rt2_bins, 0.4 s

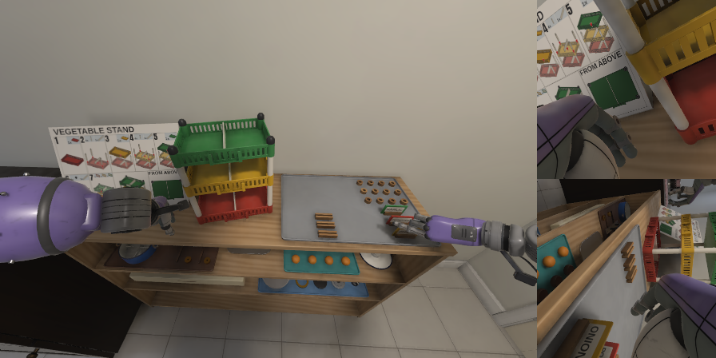R 499 -361 79, 74 10 -66, -13 99 0, 72, tips 15 -12 123, 15 106 124, 6 43 75, -10 40 66. L 350 346 97, 0 0 -100, -77 -64 0, 26, tips 15 -26 124, 23 -68 125, 6 -67 126, -10 -40 66. Base. Head 11 42. Camera 113 16 539, 73 14 -67, 19 -98 0

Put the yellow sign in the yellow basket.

0 130 126 113 128 129 128 106 129 137 129 128 119 129 128 128 128 128 128 128 128 128 128 128 128 128 185 128 128 128 128 128 128 128 128 128 128 128 128 128 128 128 128 128
